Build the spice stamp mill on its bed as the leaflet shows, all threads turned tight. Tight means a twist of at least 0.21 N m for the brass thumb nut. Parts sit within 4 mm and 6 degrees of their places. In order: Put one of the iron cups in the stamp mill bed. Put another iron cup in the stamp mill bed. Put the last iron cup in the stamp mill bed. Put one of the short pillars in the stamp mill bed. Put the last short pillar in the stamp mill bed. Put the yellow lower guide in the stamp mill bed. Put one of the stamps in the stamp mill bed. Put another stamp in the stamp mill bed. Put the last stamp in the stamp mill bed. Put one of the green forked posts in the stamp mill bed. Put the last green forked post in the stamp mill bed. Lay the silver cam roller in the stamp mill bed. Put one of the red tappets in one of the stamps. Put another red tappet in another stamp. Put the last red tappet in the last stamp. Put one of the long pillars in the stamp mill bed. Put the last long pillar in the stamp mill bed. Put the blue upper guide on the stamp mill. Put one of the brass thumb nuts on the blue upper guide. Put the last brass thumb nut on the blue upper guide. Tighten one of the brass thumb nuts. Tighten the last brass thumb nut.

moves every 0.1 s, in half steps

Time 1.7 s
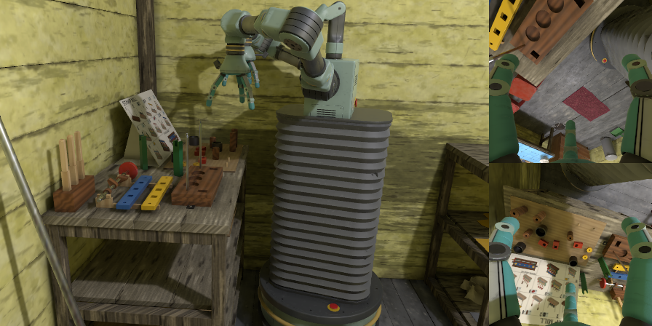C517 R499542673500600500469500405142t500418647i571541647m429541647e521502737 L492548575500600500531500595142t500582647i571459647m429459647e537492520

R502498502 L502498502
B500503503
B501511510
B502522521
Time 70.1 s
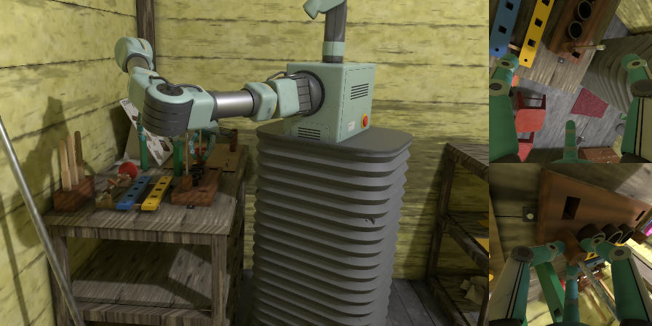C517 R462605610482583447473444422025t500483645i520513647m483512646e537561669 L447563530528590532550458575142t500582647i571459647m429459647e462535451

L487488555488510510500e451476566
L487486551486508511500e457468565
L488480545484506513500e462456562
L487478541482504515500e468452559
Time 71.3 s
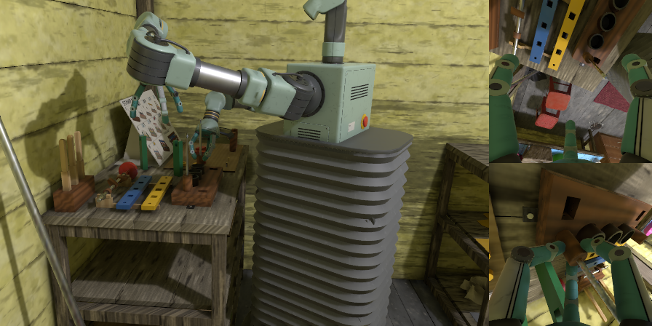C517 R462605610482583447473444422025t500483645i520513647m483512647e537561669 L438553544505600504560494579142t500582647i571459647m429459647e450512475

Ri485490492m512496494 L494480503492498510500e501468518
L496484503493498507500
L498488500
L500492502499500504500
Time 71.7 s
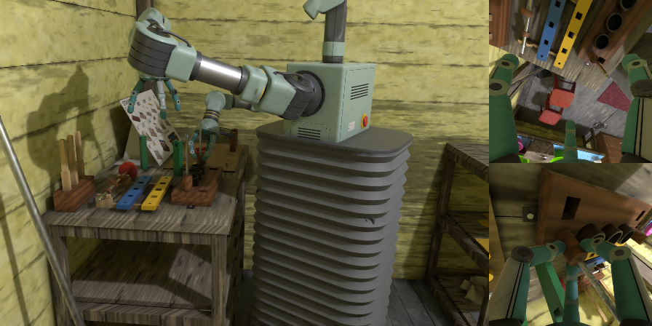C517 R462605610482583447473444422025t500483645i520513647m483512646e537561669 L436551545501600500560499580142t500582647i571459647m429459647e450508477

hold
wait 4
L504496499
L506496501
hold
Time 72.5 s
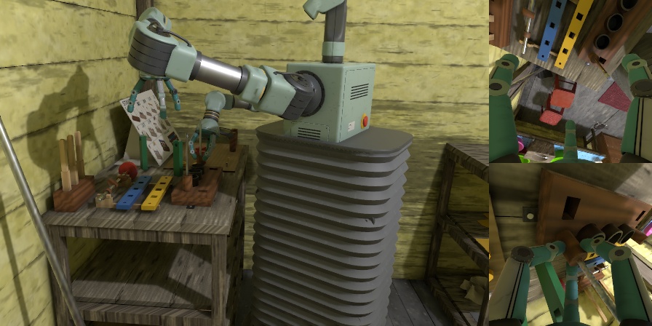C517 R462605610482583447473444422025t500483645i520513647m483512646e537561669 L436551545500600500560500580142t500582647i571459647m429459647e450507477

hold
hold
R504500497t500502499i488492494m509497496 L503492506500486500500t500497500i497502500m503502500
Rt500501500i495497498m504499499 L500492512500468500500t500488500i490506500m510506500
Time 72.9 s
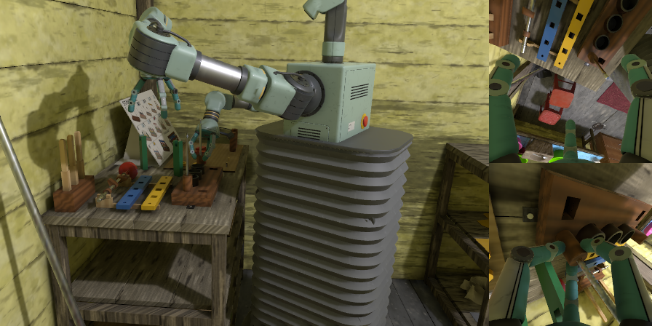C517 R462605609482583447473444422025t500483645i520513647m483512646e537561669 L437550545500600500557500582142t500580647i569460647m431460647e450507477

Rt500499500i501500500m499500500 L500504520500432500500t500488500i490506500m510506500
R504496499t500498500i502501500m498501500 L498522525500400500500t500490500i491505500m509505500
R509470503504500499500t500497500i502501500m498502500 L498536525500376500500t500494500i490505500m510505500
R516438511508500497500t500496500i503502500m497502500 L500544522500368500500t500495500i490505500m510505500
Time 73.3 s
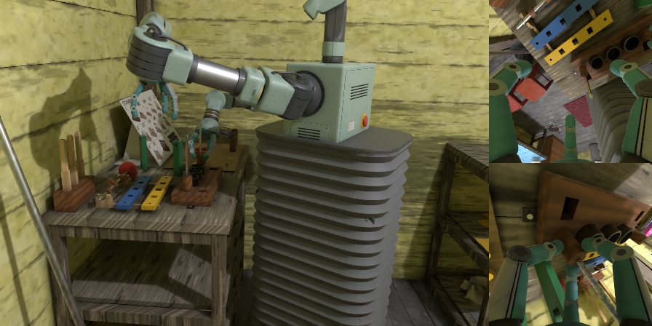C517 R462603610482583448472445421031t500480645i522514647m479514647e537560669 L436555549500600500501500600114t500566647i555468647m445468647e448510481

R539408534515500495500t500491501i504502500m494503500 L500544520500368500500t500495500i491506500m509506500
R565400556521500492500i503500499m495501500 L502546520500368500500t500494500i491506500m509506500
R584402574525502492500m497500500 L502544520500368500500t500493500i490506500m510506500
R594408583527502489500 L503546518500366500500t500492500i490506500m510505500
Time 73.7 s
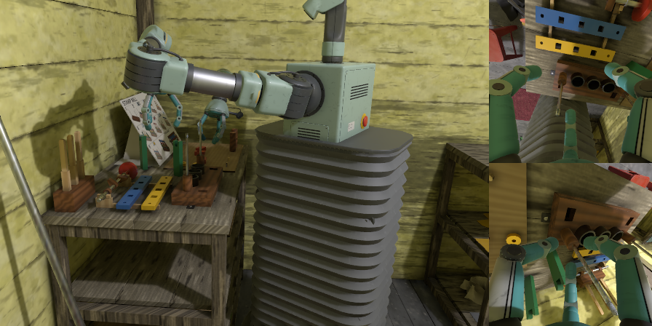C517 R473587620485590459470456415042t500472646i525515647m475515647e542546676 L435563553500600500429500571091t500558647i544475647m456475647e445518484

R597412588527502489500t500499500m500499500 L502546514500366500500t500491500i490506500m510506500
R597414588527500489500 L500550510500372500500t500491500i495503500m509505500
R597414586528500489500 L500562510500404500500t500492500i495502500m505503500
R597414586528502489500 L500580512500442500500t500490500i496502500m503502500
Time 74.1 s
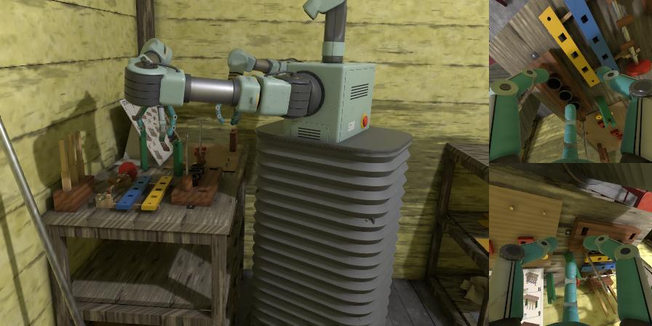C517 R490573635491596474467473410042t500471646i526515646m475515647e554531684 L435573555500600500400500509071t500548647i536479647m465480647e444526486

R597414586528502489500 L502608512500474500500t500498499i496502499m504502499
R597416586527502489500 L500632510t500490498i485509496m514508496
R594418585527502489500 L501644506t500498500i499501500m501501500
R590422582525502490500 L503642504t500491499i492505498m507504498
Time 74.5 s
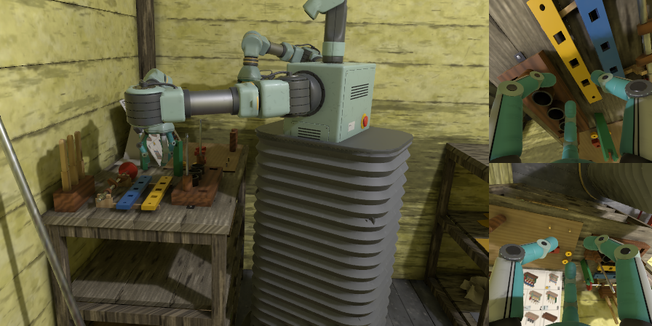C517 R506559651496599490464490407042t500471646i526515646m475515647e568516687 L435596557501600500400501502054t500540646i528484646m472484646e443539486

R577432568521502490500 L502620500t500499501i507496502m493496502
R560448550517500493500 L504590499
R535470528 L502550500500500502500i506496501
R516486511506500497500 L502522500
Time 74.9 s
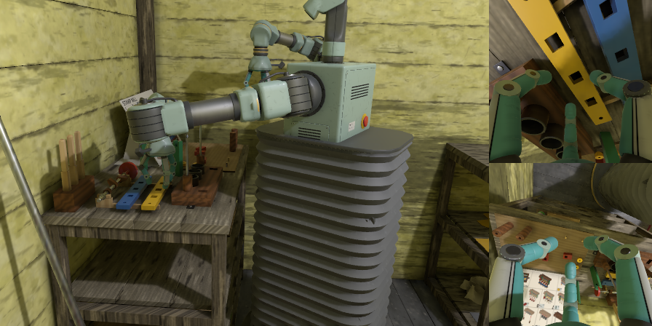C517 R516550660499600499464499407042t500471646i526515646m475515647e579507687 L435611557500600500400500502061t500539647i533481647m467481647e444549487

hold
hold
hold
hold
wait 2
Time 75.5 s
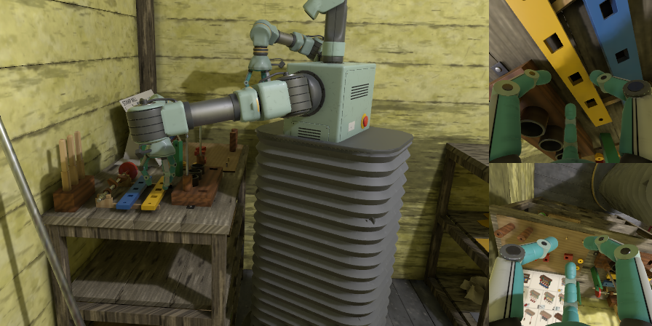C517 R516550660500600500464500407042t500471646i526515646m475515647e579507687 L435612557500600500400500502062t500539647i533480646m466481647e444549486

hold
hold
hold
L500496498
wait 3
L502516500
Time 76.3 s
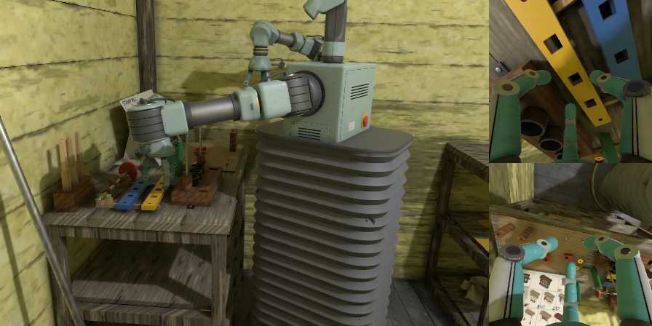C517 R516550660500600500464500407042t500471646i526515646m475515647e579507687 L435611556500600500400500502062t500539647i533480646m466481647e444549486

L502534502
L504540501
L504530501t500495500i497502500m504502500
L502516500i496503500m505503500
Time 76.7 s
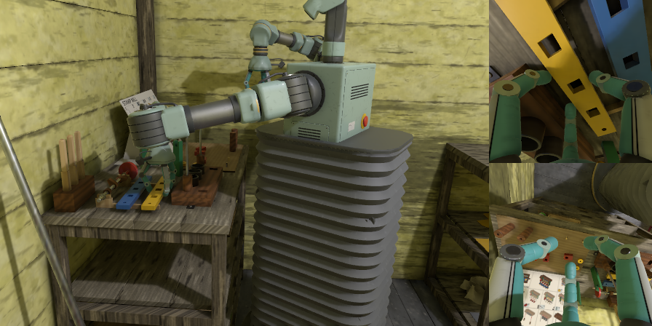C517 R516550660500600500464500407042t500471646i526515646m475515647e579507687 L435618557500600500400500502058t500536647i532481646m468482647e445552487

L502508500t500494500m505503500
Lt500500499i499501500m505503500
L502500498t500495498i496503499m505504498
Lt500488496i488508496m512508495
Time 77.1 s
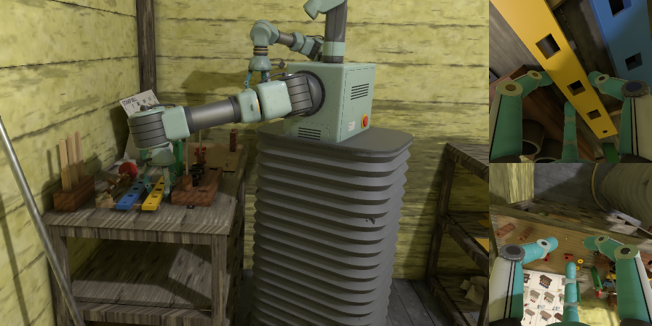C517 R516550660500600500464500407042t500471646i526515646m475515647e579507687 L435619557500600500400500502052t500535646i529483646m473483647e445553487

Lt500482495i481512493m517512492
Lt500481494i483512493m516512493
Lt500480494i489512495m511513495
Lt500481494i495513496m507513496
Lm505514496
Li496514496m504514496
hold
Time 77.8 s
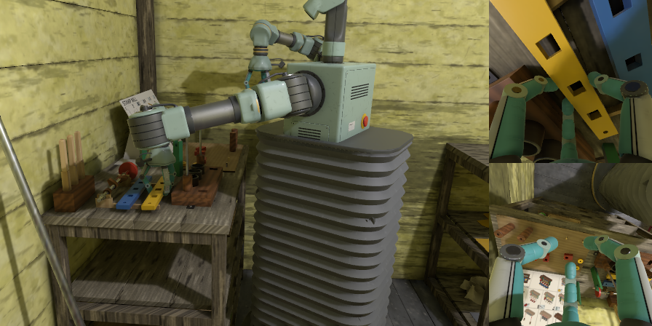C517 R516550660500600500464500407042t500471646i526515646m475515647e579507687 L435619557500600500400500502040t500535646i519485644m481485644e445553487

Li497514496m503515496
L502492500
L505460503i498515497m502515497
L508422511500502502500
L517380527i499515497m501515497
